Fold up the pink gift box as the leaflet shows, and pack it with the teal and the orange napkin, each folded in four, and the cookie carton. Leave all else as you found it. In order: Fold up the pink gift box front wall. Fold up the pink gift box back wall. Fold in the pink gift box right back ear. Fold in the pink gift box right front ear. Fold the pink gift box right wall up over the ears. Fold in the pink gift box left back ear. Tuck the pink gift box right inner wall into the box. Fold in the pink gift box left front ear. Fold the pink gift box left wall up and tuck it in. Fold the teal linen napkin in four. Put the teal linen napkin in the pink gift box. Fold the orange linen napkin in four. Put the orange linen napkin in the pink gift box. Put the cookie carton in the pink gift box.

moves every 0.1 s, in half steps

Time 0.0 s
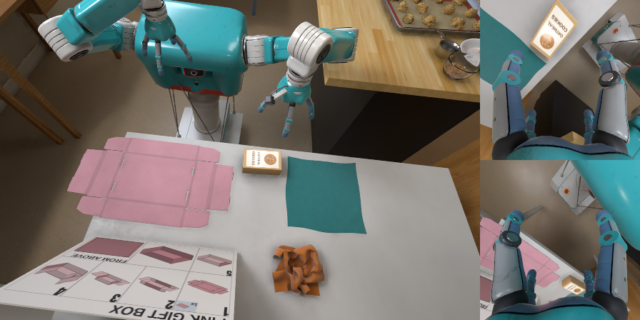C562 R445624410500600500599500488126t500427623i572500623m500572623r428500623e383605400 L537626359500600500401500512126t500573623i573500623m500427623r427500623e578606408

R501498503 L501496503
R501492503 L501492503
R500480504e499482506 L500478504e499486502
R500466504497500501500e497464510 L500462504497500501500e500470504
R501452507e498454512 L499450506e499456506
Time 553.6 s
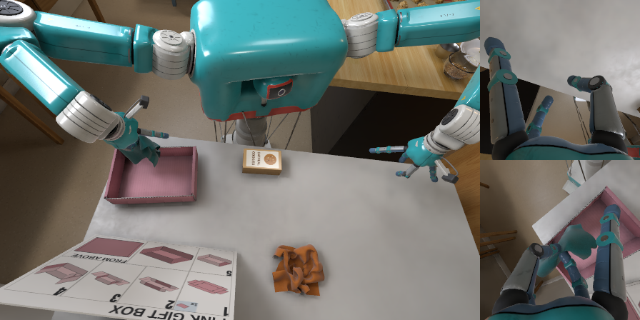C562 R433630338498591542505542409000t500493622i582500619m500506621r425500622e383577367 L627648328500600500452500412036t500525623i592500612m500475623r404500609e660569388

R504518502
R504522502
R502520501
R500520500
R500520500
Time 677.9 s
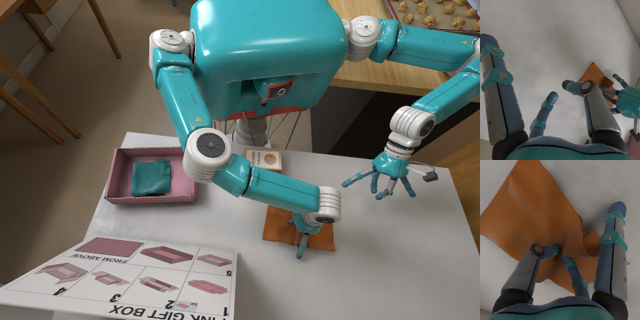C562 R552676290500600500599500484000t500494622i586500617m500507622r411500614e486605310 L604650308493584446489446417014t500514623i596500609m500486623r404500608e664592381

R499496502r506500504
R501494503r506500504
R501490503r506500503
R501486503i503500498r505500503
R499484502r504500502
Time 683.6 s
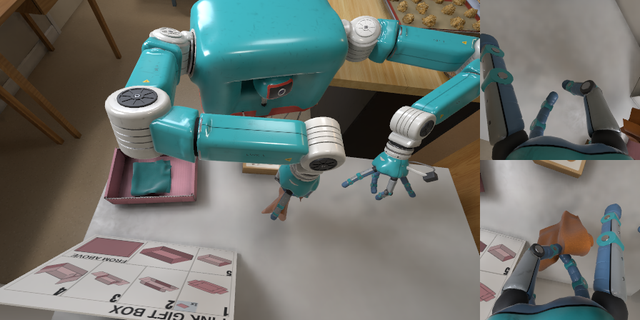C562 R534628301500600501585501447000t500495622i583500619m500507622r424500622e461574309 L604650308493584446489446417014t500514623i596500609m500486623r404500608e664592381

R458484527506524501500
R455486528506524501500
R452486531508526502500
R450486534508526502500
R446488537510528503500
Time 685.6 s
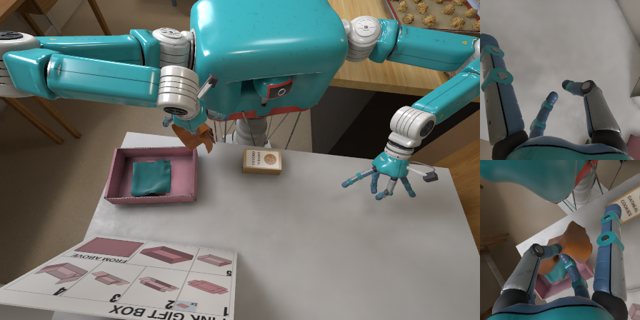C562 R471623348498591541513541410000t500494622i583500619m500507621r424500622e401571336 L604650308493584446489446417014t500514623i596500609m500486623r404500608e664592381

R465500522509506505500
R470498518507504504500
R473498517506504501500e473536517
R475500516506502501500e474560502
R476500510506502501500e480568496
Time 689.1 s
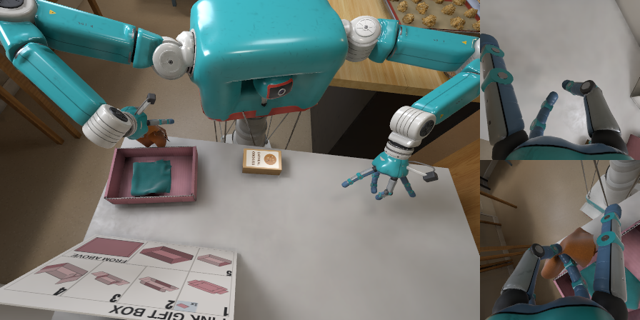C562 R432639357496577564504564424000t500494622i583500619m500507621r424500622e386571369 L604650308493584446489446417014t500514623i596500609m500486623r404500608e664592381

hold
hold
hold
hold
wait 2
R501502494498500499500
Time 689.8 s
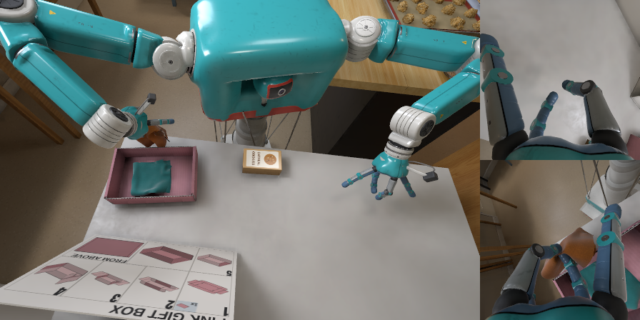C562 R433639357496577564504564423000t500494622i583500619m500507621r424500622e386572369 L604650308493584446489446417014t500514623i596500609m500486623r404500608e664592381

R503508486494500499500
R502510483494500499500
R501510485493500501500
R500510487493500501500
R500510487491500500500
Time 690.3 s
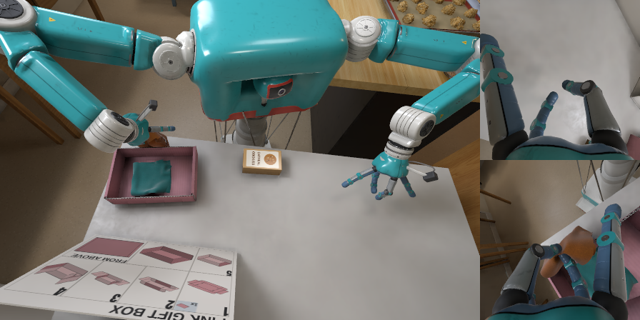C562 R433643353496581559504559420000t500494622i583500619m500507621r424500622e385575367 L604650308493584446489446417014t500514623i596500609m500486623r404500608e664592381

R501510485492500498500
R501510485492500498500
R500510484491500500500
R500510487491500500500
R500510487491500500500
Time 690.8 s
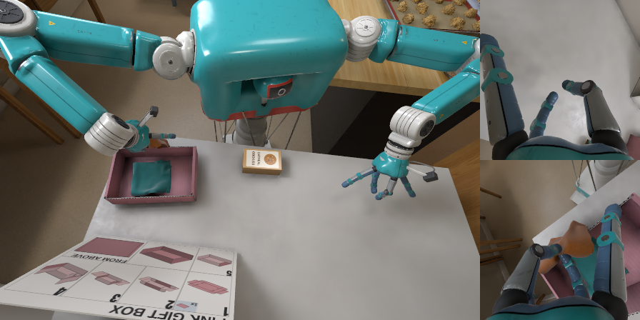C562 R433646348497585553505553416000t500494622i583500619m500507621r424500622e384577366 L604650308493584446489446417014t500514623i596500609m500486623r404500608e664592381

R501510485491500500500
R500512484491500500500
R500512484488500501500
R502512483487500500500
R502510483488500498500
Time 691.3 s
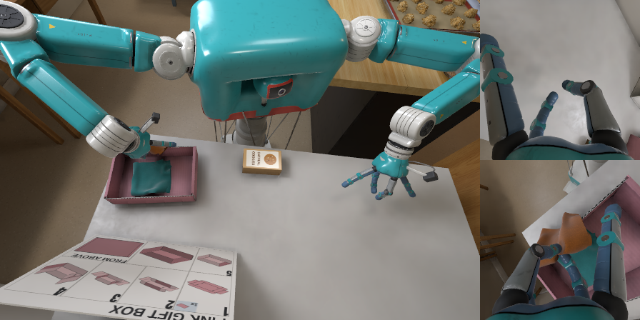C562 R434650344497589545505545411000t500494622i583500619m500507621r424500622e384578365 L604650308493584446489446417014t500514623i596500609m500486623r404500608e664592381

R501512482489500499500
R500512484488500501500
R501512482487500500500
R501512482487500500500
R502512483487500500500
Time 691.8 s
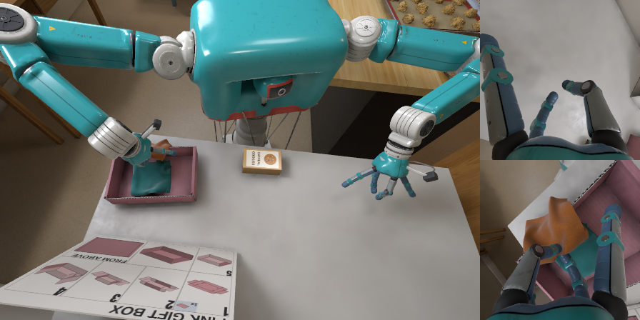C562 R434655338498594534506534406000t500494622i583500619m500507621r424500622e384579364 L604650308493584446489446417014t500514623i596500609m500486623r404500608e664592381

R501510485487500500500
R500504491
hold
hold
hold
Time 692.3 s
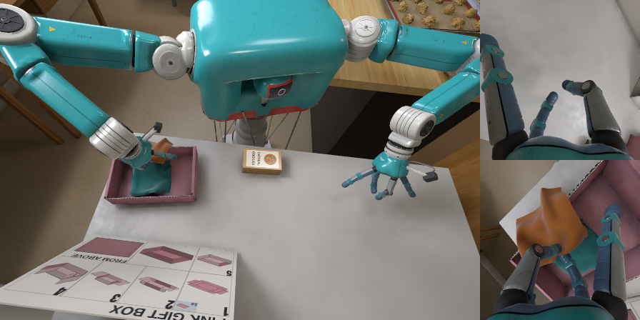C562 R434656336498596529506529405000t500494622i583500619m500507621r424500622e383580364 L604650308493584446489446417014t500514623i596500609m500486623r404500608e664592381

hold
hold
hold
hold
hold
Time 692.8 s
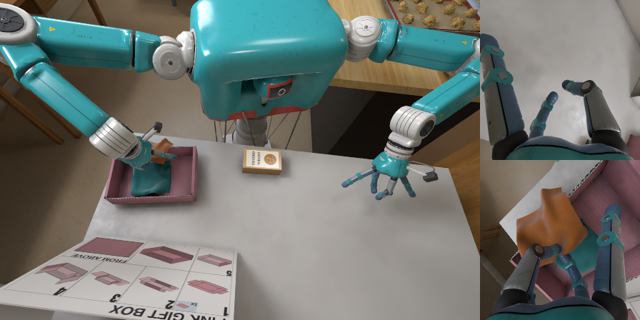C562 R434656336498596529506529405000t500494622i583500619m500507621r424500622e383580364 L604650308493584446489446417014t500514623i596500609m500486623r404500608e664592381

hold
hold
hold
hold
hold
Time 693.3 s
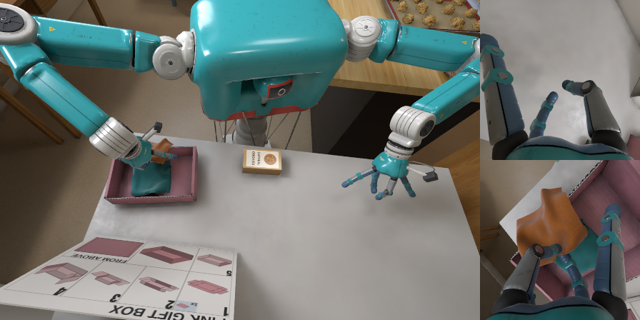C562 R434656336498596529506529405000t500494622i583500619m500507621r424500622e383580364 L604650308493584446489446417014t500514623i596500609m500486623r404500608e664592381

hold
hold
hold
hold
hold
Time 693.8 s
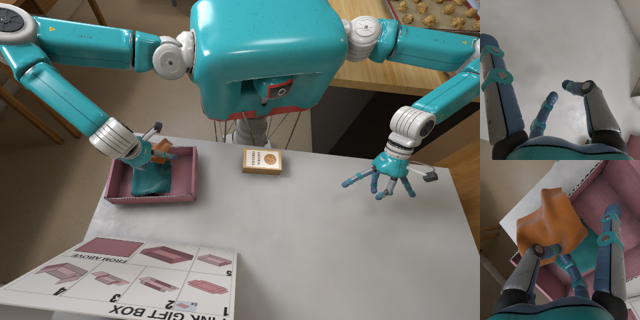C562 R434656336498596529506529405000t500494622i583500619m500507621r424500622e383580364 L604650308493584446489446417014t500514623i596500609m500486623r404500608e664592381

hold
hold
hold
hold
hold
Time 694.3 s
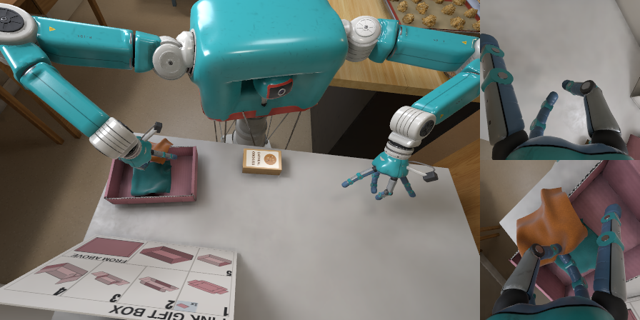C562 R434656336498596529506529405000t500494622i583500619m500507621r424500622e383580364 L604650308493584446489446417014t500514623i596500609m500486623r404500608e664592381

hold
hold
hold
hold
hold
hold
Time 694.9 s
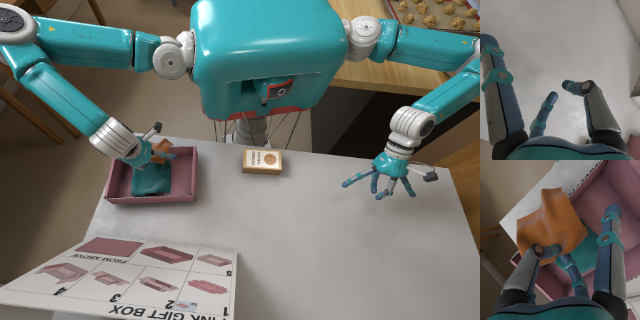C562 R434656336498596529506529405000t500494622i583500619m500507621r424500622e383580364 L604650308493584446489446417014t500514623i596500609m500486623r404500608e664592381

hold
hold
hold
hold
hold
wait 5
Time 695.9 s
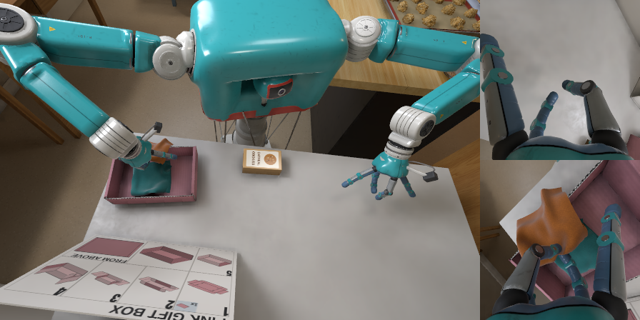C562 R434656336498596529506529405000t500494622i583500619m500507621r424500622e383580364 L604650308493584446489446417014t500514623i596500609m500486623r404500608e664592381

hold
hold
hold
hold
hold
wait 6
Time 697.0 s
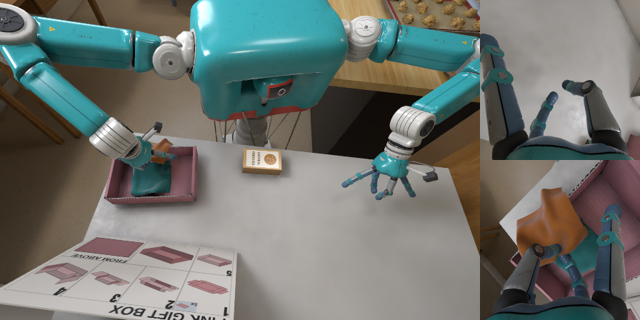C562 R434656336498596529506529405000t500494622i583500619m500507621r424500622e383580364 L604650308493584446489446417014t500514623i596500609m500486623r404500608e664592381

R500508491494500499500
R501516480487500500500
R502520476484500500500
R503518474483500498500
R502516476483500498500
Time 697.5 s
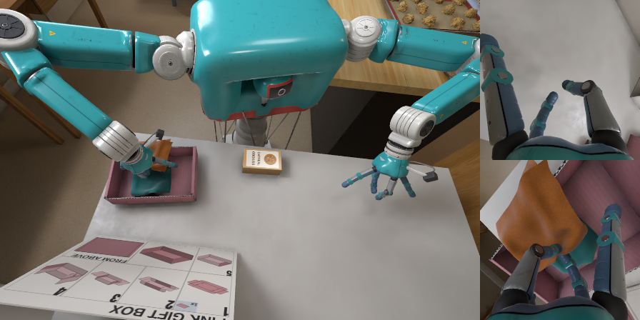C562 R434661330499598517506517402000t500494622i583500619m500507621r424500622e383582363 L604650308493584446489446417014t500514623i596500609m500486623r404500608e664592381

R499514477484500500500
R501512478487500500500
R501510478487502500500
R501508480487500500500
R502504483489500499500
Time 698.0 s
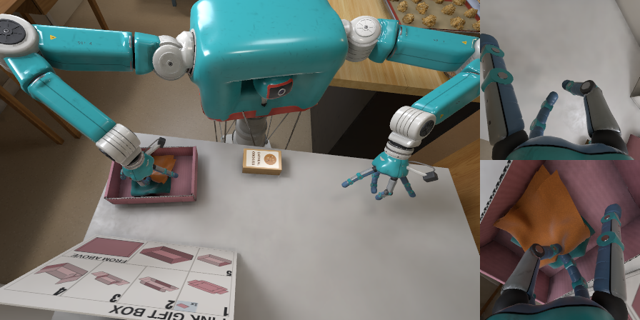C562 R435665324500600505506505400000t500494622i583500619m500507621r424500622e383584362 L604650308493584446489446417014t500514623i596500609m500486623r404500608e664592381

R501502485491500500500
R500502487491500500500
R499502488
R499500488496500500500
R500500491
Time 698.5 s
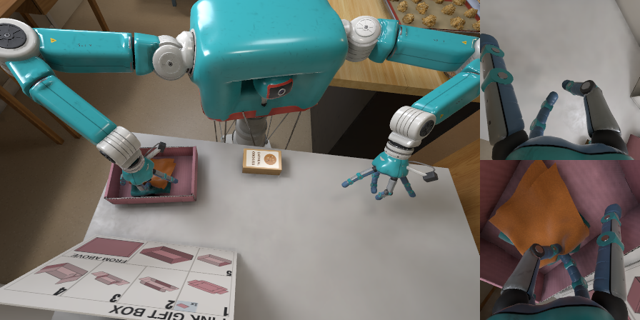C562 R435666320500600499506499400000t500494622i583500619m500507621r424500622e382585362 L604650308493584446489446417014t500514623i596500609m500486623r404500608e664592381

R501498494
R501498494
R499498493
R499498497502500501500
hold
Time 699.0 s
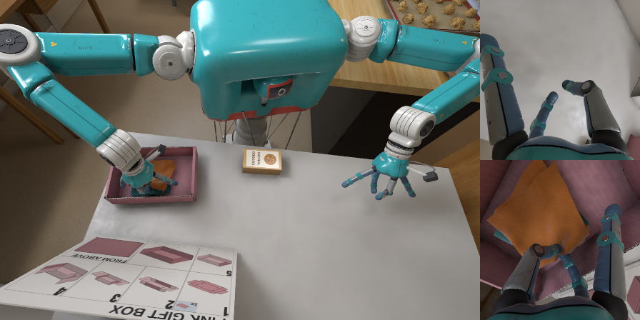C562 R435667318500600500506500400000t500494622i583500619m500507621r424500622e382588360 L604650308493584446489446417014t500514623i596500609m500486623r404500608e664592381

hold
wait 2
R500498500t500509494i503500498m500486491r498500499
R499502502t500502497i504500497m500495496r490500495
R498502504t500494501i508500494m500505501r487500492
R500502504t500491501i513500490m500509502r483500488
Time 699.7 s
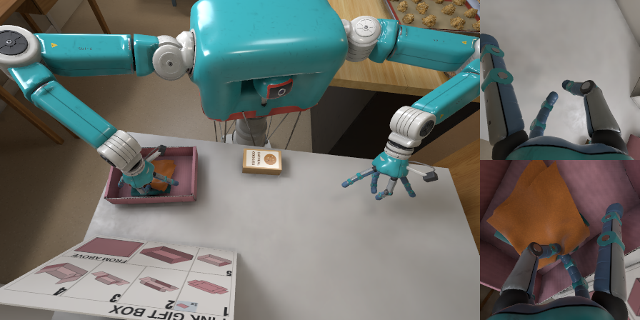C562 R435667319500600500506500400003t500491622i585500617m500508621r415500617e382588360 L604650308493584446489446417014t500514623i596500609m500486623r404500608e664592381

R500498504t500490502m500510503
R500494504t500495501m500506502r491500493
R499488502i503500497
R501482498i502500498
R500476496i501500499
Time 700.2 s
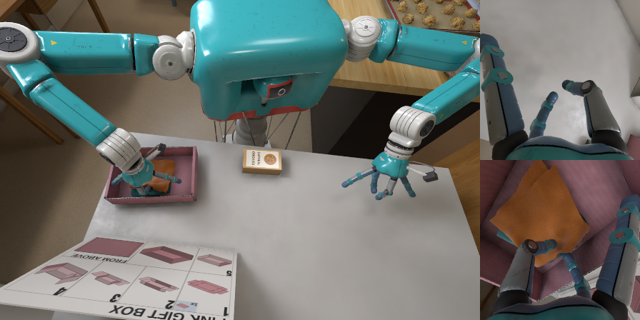C562 R435665319500600500506500400018t500484623i596500609m500515623r404500608e382587361 L604650308493584446489446417014t500514623i596500609m500486623r404500608e664592381

R500470496
R500464496
R501460494
R505456496
R510454499
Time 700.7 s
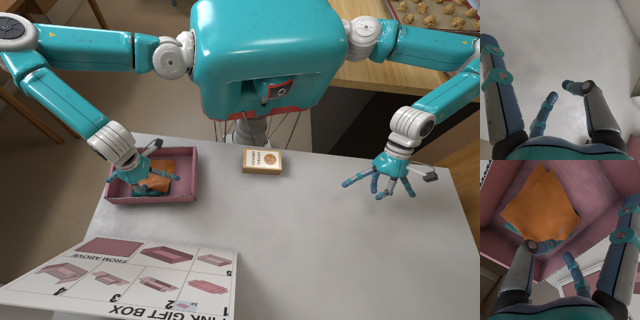C562 R436656317499600500506500400018t500484623i596500608m500515624r404500608e383583362 L604650308493584446489446417014t500514623i596500609m500486623r404500608e664592381

R520454501
R530458503501500498500
R541462504
R544468503
R529480502
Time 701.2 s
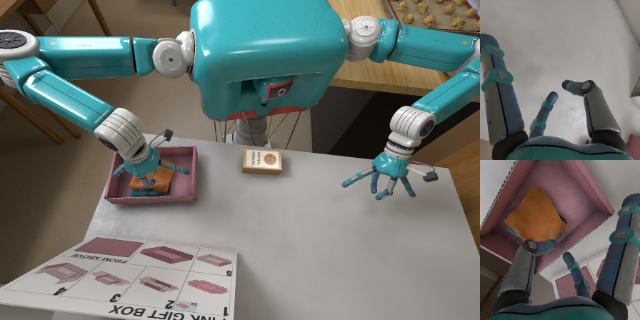C562 R445647318500600500506500400018t500484623i596500608m500515624r404500608e384587357 L604650308493584446489446417014t500514623i596500609m500486623r404500608e664592381

hold
hold
hold
R521494500t500496500m500504500
R543490500t500488500m500512500
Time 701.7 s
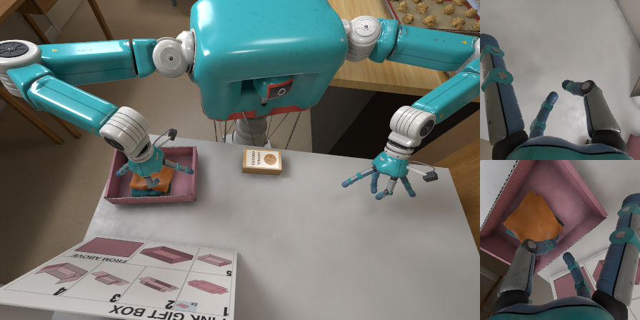C562 R448646318500600500506500400021t500483623i596500608m500517623r404500608e384591353 L604650308493584446489446417014t500514623i596500609m500486623r404500608e664592381

R552490501t500480500m500520500
R549490501502502501500t500476500m500526500
R548490503t500473500m500528500
R551490502t500479499m500522499
R552492505500502500500m500514499
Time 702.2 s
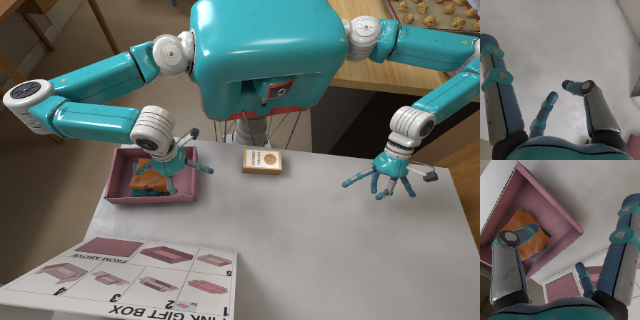C562 R462644318500600501504501400089t500448623i596500608m500550624r404500608e392602337 L604650308493584446489446417014t500514623i596500609m500486623r404500608e664592381

R551492507
R551492507t500499500
R553492508
R553492511501502498500e549502456
R554492513e547490459
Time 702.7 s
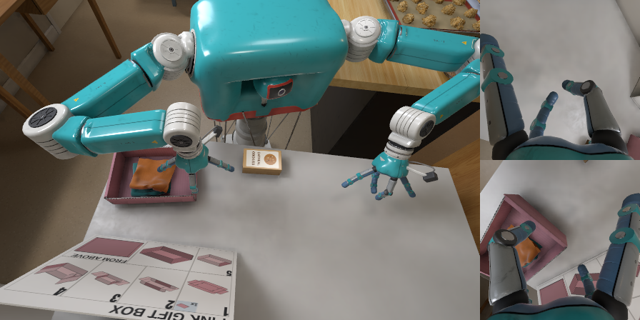C562 R476643319500600501503501400095t500446623i596500608m500554623r404500608e404606324 L604651308493584446489446417014t500514623i596500609m500486623r404500608e664592381

R555494516502502501500e550490459
R556494519e556488460
R558496520500502500500e554484463
R557496521e556486467
R556498523
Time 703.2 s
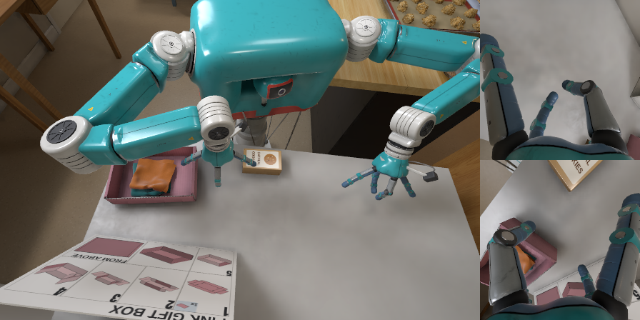C562 R491643324500600501501501400095t500446623i596500608m500554623r404500608e420603314 L604650308493584446489446417014t500514623i596500609m500486623r404500608e664592381

R555498525501502498500
R553500524
R550500525500502500500
R549502527
R548504526
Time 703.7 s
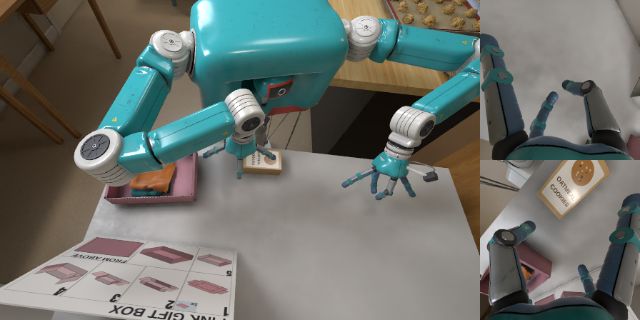C562 R505644331500600502500502400095t500446623i596500608m500554623r404500608e437604307 L604650308493584446489446417014t500514623i596500609m500486623r404500608e664592381

R544506524503502499500
R542506523
R538508523
R533508520500502500500
R528510520
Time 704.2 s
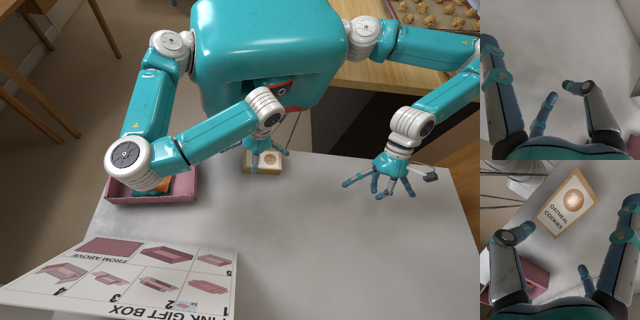C562 R515647336500600503498503400095t500446623i596500608m500554623r404500608e450605305 L604650308493584446489446417014t500514623i596500609m500486623r404500608e664592381

R526512519
R523514517
R519514515500502500500
R517514514
R517516516
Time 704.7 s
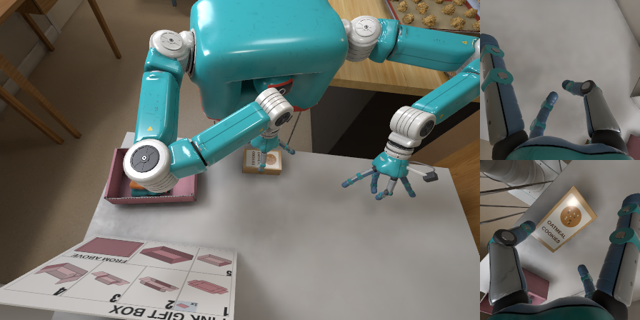C562 R521652340500600503497503400095t500446623i596500608m500554623r404500608e458608305 L604650308493584446489446417014t500514623i596500609m500486623r404500608e664592381

R515516515501502498500
R514516512
R512516511500502500500
R509516512
R507508508
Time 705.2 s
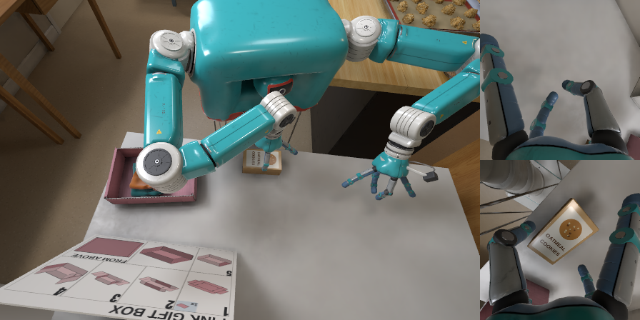C562 R525657343500600503496503400095t500446623i596500608m500554623r404500608e463611306 L604650308493584446489446417014t500514623i596500609m500486623r404500608e664592381

R503500504
hold
hold
R499508502t500504500m500496500
R499518502t500508500i497500502m500490500r503500502
R498524504t500503500i499500500m500497500r501500500
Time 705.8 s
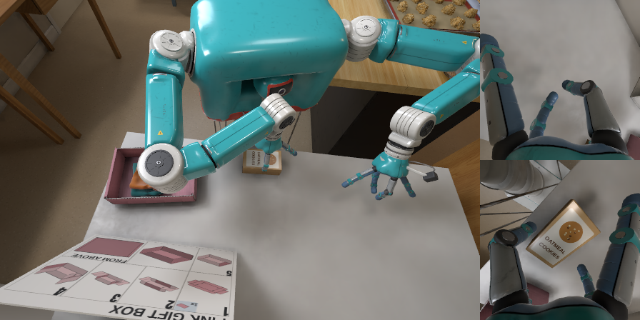C562 R525659343500600503496503400092t500447623i596500608m500553623r404500608e463613306 L604650308493584446489446417014t500514623i596500609m500486623r404500608e664592381

R501524503t500499500i501500500m500501500r499500500
R501522503
R499522502500498500500i501500500r499500500
R499518502
R501514503
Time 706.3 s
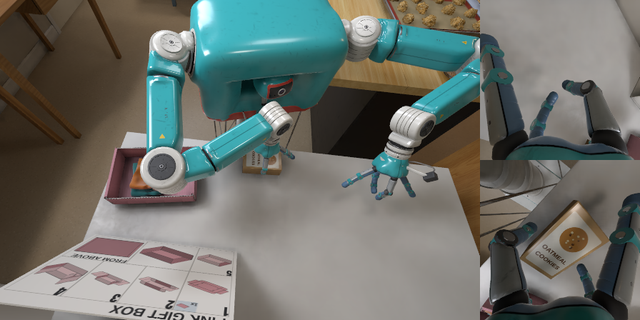C562 R525666343500600504497504400090t500448623i597500608m500551623r404500608e462617307 L604650308493584446489446417014t500514623i596500609m500486623r404500608e664592381

R499512502
R499512502
R500512500
R500510500r500500499
Ri500500499
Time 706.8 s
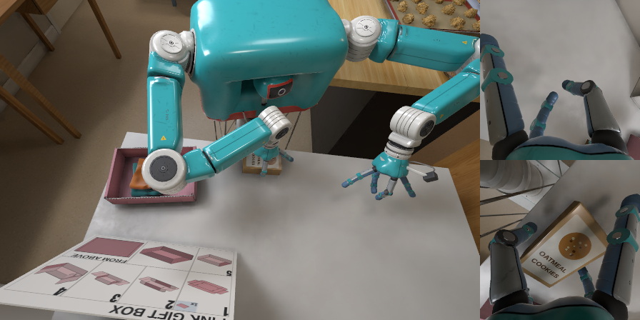C562 R525670343500600504497504400090t500448623i596500609m500552623r404500609e462620307 L604650308493584446489446417014t500514623i596500609m500486623r404500608e664592381

R499500502r499500499
Ri501500499r497500497
Ri503500497r497500497
Rt500504500i503500498m500496500r498500498
Rt500512500m500488500
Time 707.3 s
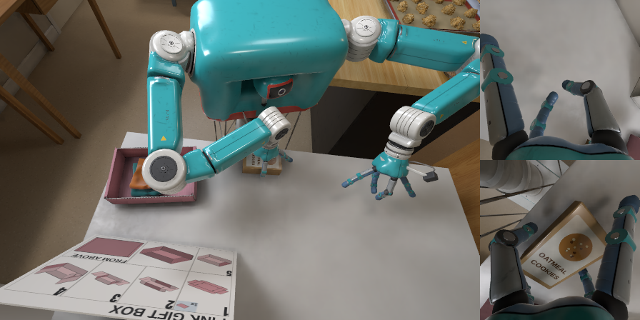C562 R525671343500600504497504400087t500450623i595500610m500550623r406500611e462620307 L604650308493584446489446417014t500514623i596500609m500486623r404500608e664592381

Rm500488500
Rm500488500
Rm500499500
Rt500505499i499500501m500492499r498500498
Rt500511498i495500504m500484497r501500501
Rt500515497m500478495r504500503
Rt500514497i495500504r505500504
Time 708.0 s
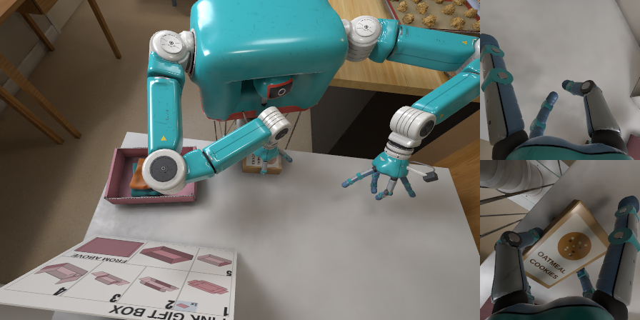C562 R525671343500600504497504400070t500459623i593500611m500542623r408500612e462620307 L604650308493584446489446417014t500514623i596500609m500486623r404500608e664592381

Rt500516497i495500504m500477495r505500504
Ri495500504r506500504
Ri494500504r504500503
Ri494500504
Ri494500504r503500501
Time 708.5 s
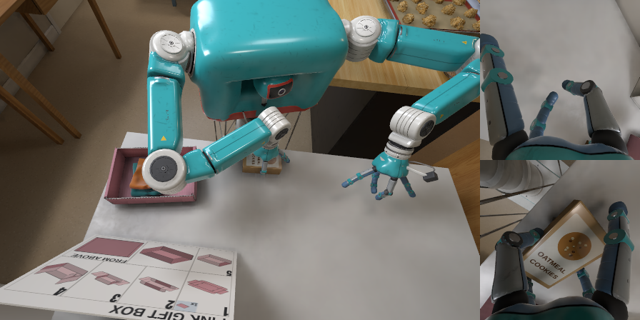C562 R525671343500600504497504400069t500459623i585500617m500542623r414500617e462620307 L604650308493584446489446417014t500514623i596500609m500486623r404500608e664592381

Ri494500503r501500500
hold
Rr504500502
Ri496500502r506500503
R500492500
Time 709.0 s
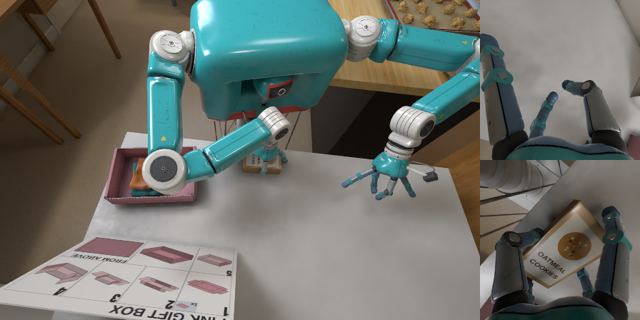C562 R525671343500600504497504400069t500459623i579500620m500542623r419500619e462620307 L604650308493584446489446417014t500514623i596500609m500486623r404500608e664592381

R500488500i496500502r505500502
R499482502
R499478502
R499472502
R499468502
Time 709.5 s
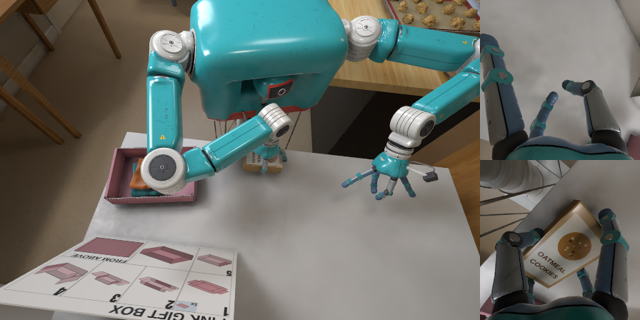C562 R525667343500600504497504400069t500459623i575500622m500542623r424500621e462618307 L604650308493584446489446417014t500514623i596500609m500486623r404500608e664592381

R500468500
R498468499
R496468498
R495468497
R494468494
